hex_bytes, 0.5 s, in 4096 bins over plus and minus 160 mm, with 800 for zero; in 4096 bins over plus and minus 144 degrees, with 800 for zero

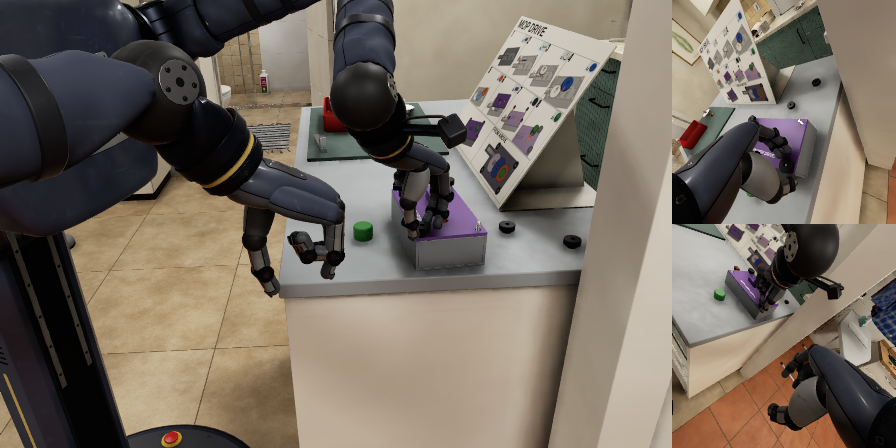R -46 280 449, 0 100 0, 90 0 43, 27, tips 15 17 124, 15 75 125, 6 43 74, -10 41 66, -21 39 59. L 105 336 656, 0 100 0, -66 0 -75, 31, tips 15 -25 124, 24 -70 125, 6 -71 125, -10 -41 59, -22 -40 54. Base. Camera 1286, -2 45 89, 100 4 0

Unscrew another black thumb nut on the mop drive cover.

800800800800800800B908008008008008008008008008008008008008008008007F27FE7FF7F6801B52AA980080080080080080080080080080280082D80680F836800800800
